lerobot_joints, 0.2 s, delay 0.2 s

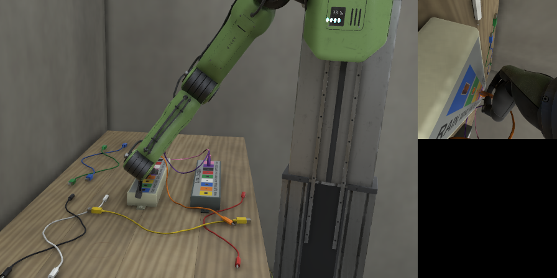R joints -19 37 50 -95 68, -52 -560 63, -90 20 -39, -22 -98 1, 1, tips 17 35 106, 19 57 107, 6 45 63, -10 43 56. Torso joints 934. Base. Camera 1106 58 543, -91 -33 -27, -35 93 4
{"j1.pos": -19.3, "j2.pos": 36.9, "j3.pos": 50.1, "j4.pos": -94.9, "j5.pos": 68.0, "grip.pos": 1, "thumb_x.pos": 16.8, "thumb_y.pos": 35.5, "thumb_z.pos": 105.7, "index_x.pos": 18.5, "index_y.pos": 57.0, "index_z.pos": 107.3, "middle_x.pos": 6.5, "middle_y.pos": 45.0, "middle_z.pos": 62.6, "ring_x.pos": -10.1, "ring_y.pos": 43.3, "ring_z.pos": 55.8, "t1.pos": 934.4, "forward.pos": 0.0, "left.pos": 0.0, "turn_left.pos": 0.0}

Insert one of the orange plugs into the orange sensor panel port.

{"j1.pos": -16.2, "j2.pos": 36.1, "j3.pos": 44.3, "j4.pos": -91.9, "j5.pos": 67.8, "grip.pos": 0, "thumb_x.pos": 21.8, "thumb_y.pos": 58.5, "thumb_z.pos": 91.7, "index_x.pos": 23.2, "index_y.pos": 35.4, "index_z.pos": 90.9, "middle_x.pos": 6.5, "middle_y.pos": 44.7, "middle_z.pos": 62.5, "ring_x.pos": -10.3, "ring_y.pos": 42.5, "ring_z.pos": 55.5, "t1.pos": 934.0, "forward.pos": -0.2, "left.pos": 0.0, "turn_left.pos": 0.0}
